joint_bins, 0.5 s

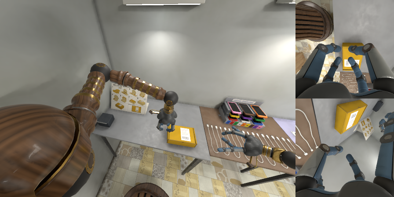R joints 72 92 -129 98 3 37 67, 651 -320 1019, 34 83 -45, 30 35 88, 22, tips 0 -21 178, 144 0 160, 0 20 179, -146 0 157. L joints 39 92 -104 123 84 -76 -34, 533 89 1048, 0 0 -100, 50 87 0, 39, tips 0 30 179, 30 0 179, 0 -29 179, -30 0 179. Torso joints 447. Base. Head 25 42. Camera 113 33 1698, 67 31 -67, 42 -91 0

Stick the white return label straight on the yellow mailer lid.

128 128 128 128 128 128 128 29 128 128 128 128 128 128 128 128 128 128 128 128 129 128 128 129 128 128 128 52 128 128 128 128 128 128 128 128 128 128 128 128 128 128 128 128 128 128
